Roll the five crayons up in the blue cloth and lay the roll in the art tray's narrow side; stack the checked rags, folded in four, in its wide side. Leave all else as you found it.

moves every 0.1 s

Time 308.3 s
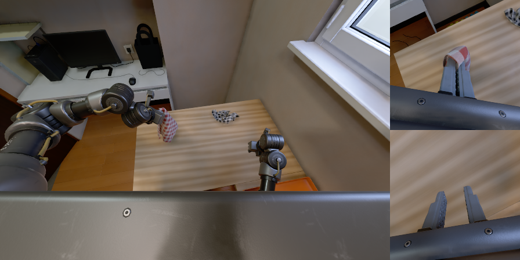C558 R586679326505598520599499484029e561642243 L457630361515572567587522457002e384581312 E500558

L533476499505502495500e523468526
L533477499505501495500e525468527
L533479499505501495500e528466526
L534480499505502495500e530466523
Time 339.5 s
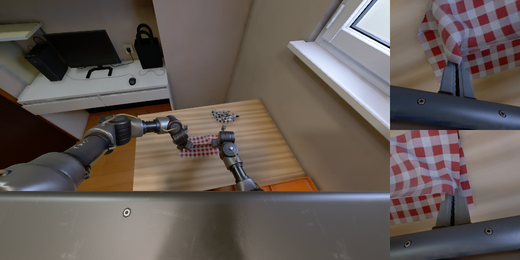C558 R539701343497598522600502509002e558640256 L485700341507599513589500454002e426602317 E500558

R501510489494500499500 L500511488495500503500
R501505493 L500506494
hold
hold
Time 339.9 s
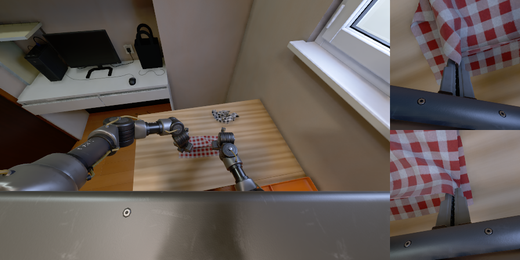C558 R539703341497598518600501509002e558640256 L485702338505599510589500454002e429604316 E500558

hold
hold
R500502495498500500500 L500502495499501500500
R501505489497500500500 L500505490499503501500
R502508482497501500500 L500508484499504501500
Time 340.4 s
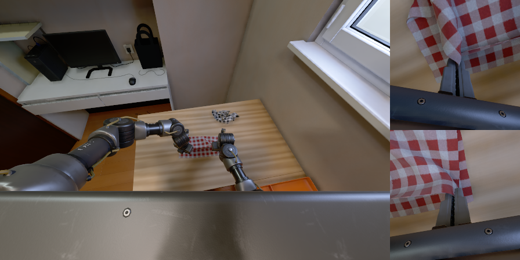C558 R539704338497599515600501509002e558640255 L485704336504600509588500452002e429604315 E500558

R502509479497501499500 L501508481499504501500
R502508480496500499500 L500507481498503501500
R502507484497500499510 L500506485498503501510
R502504491498500500508 L499504492499502501508
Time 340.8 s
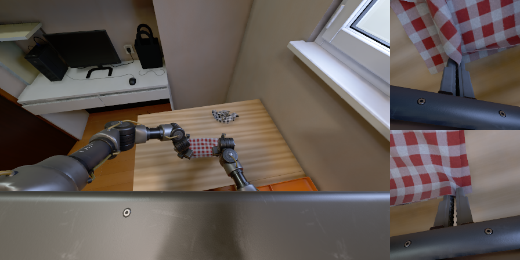C558 R540707331499599511600501508006e559641251 L485706330504600506586500448002e429607313 E500558

R501501497499500500514 L499501497500500500518
hold
R501500500500500500513 L499500499500500500514
R502500499 L499499499e500497503
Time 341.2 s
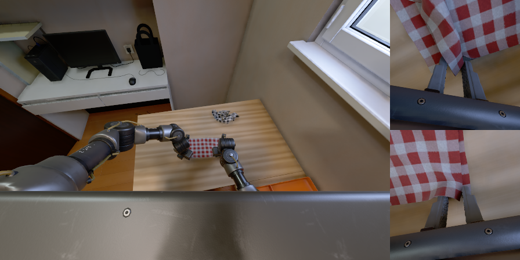C558 R540707330499599510600501508023e559641250 L484707329504600506586500448024e429607313 E500558

R502497499500500500503 L498497497
R501489498 L496489495
R500480498500500500503 L494481491500500500504
R500476498 L493476490
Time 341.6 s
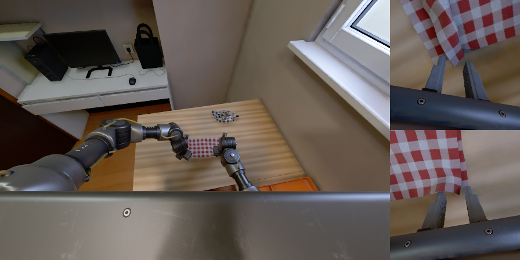C558 R541702330498599510600501509029e561642249 L482701326504600507585500448028e425605314 E500558

R501476499 L493477491
R501485500 L496486495
R500494500
R500500500
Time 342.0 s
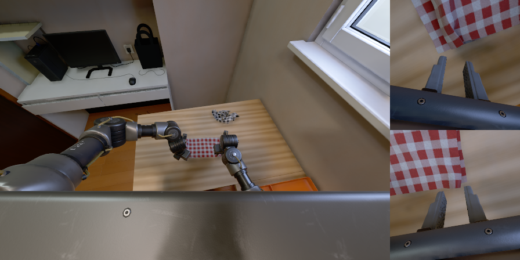C558 R541696330498599510600501508029e563642250 L481696324504600507585500448028e422603315 E500558

L501500500
hold
hold
R499501505499501500507
R498503511498501500514
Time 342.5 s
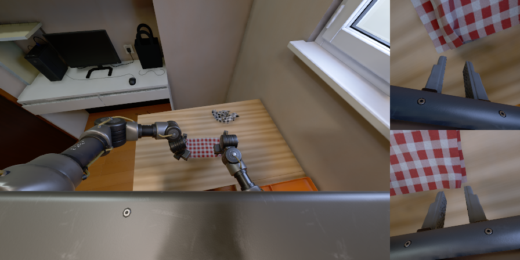C558 R541697330499599510600501508035e563641251 L481696324504600507585500448028e422603315 E500558

R497506519497502500500
R496508524496503500506
R496508525496503499500
R497508522497502499500
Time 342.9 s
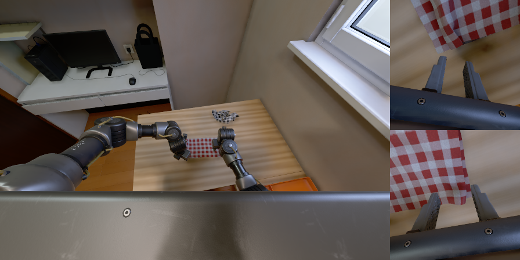C558 R540700339499600505600501505049e558639261 L481696324504600506585500448028e422603315 E500558

R498510517498501500500
R499511513498501501500
R499512510
R499511509499500500500
